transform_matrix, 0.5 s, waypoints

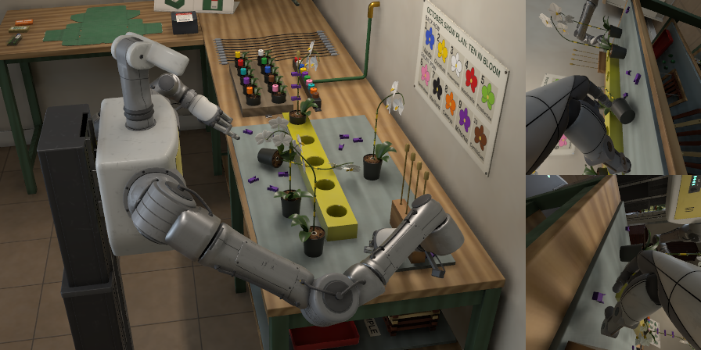R 637 -48 42, 15 69 -71, -98 21 0, 15, tips 16 29 122, 18 72 123, 7 47 81, -11 43 72. L 292 536 112, 64 18 -75, -43 89 -15, 63, tips 10 3 134, 16 -105 135, 7 -47 80, -11 -43 71. Base. Camera 125 -1339 1163, 12 83 -54, 99 -16 -2
right matrix: -0.150 -0.978 0.145 0.637 -0.693 0.209 0.689 -0.048 -0.705 0.003 -0.710 0.042; gripper: 0.015; thumb: 0.016 0.029 0.122; index: 0.018 0.072 0.123; middle: 0.007 0.047 0.081; ring: -0.011 0.043 0.072
left matrix: -0.640 -0.428 0.639 0.292 -0.418 0.891 0.179 0.536 -0.645 -0.152 -0.749 0.112; gripper: 0.063; thumb: 0.010 0.003 0.134; index: 0.016 -0.105 0.135; middle: 0.007 -0.047 0.080; ring: -0.011 -0.043 0.071
base: 0.000 0.000 0.000

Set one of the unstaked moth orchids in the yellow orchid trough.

right matrix: -0.150 -0.978 0.145 0.637 -0.693 0.209 0.690 -0.048 -0.705 0.003 -0.710 0.042; gripper: 0.014; index: 0.017 0.073 0.124
left matrix: -0.464 -0.210 0.861 0.344 -0.100 0.978 0.185 0.527 -0.880 0.000 -0.474 0.084; gripper: 0.062; thumb: 0.010 0.002 0.134; ring: -0.011 -0.044 0.072
